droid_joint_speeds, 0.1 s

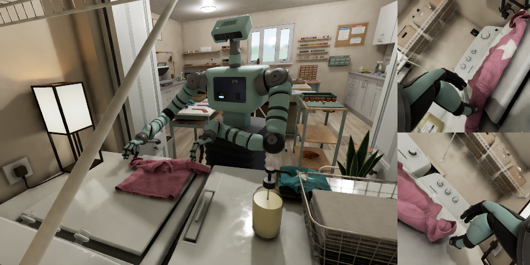R joints 12 45 -21 99 6 -14 46, 549 -280 55, 67 18 -72, 69 21 69, 45, tips 13 11 105, 18 68 106, 3 68 105. L joints 40 18 -76 113 12 -127 121, 405 2 56, 57 14 -81, -82 4 -57, 44, tips 13 -11 105, 17 -68 105, 3 -68 105. Torso joints 344. Base. Camera 1015 464 470, -76 -55 -35, -57 82 -6

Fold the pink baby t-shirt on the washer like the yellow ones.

[0.09, 0.25, -0.13, 0.20, 0.35, -0.36, 0.18, 0.45, 0.000, 0.000, 0.000, 0.000, 0.000, 0.000, 0.000, 0.000, 0.000, -0.06, -0.02, 0.20, 0.17, 0.19, -0.07, -0.13, 0.45, 0.000, 0.000, 0.000, 0.000, 0.000, 0.000, 0.000, 0.000, 0.000, 0.000, 0.000, 0.000, 0.00]
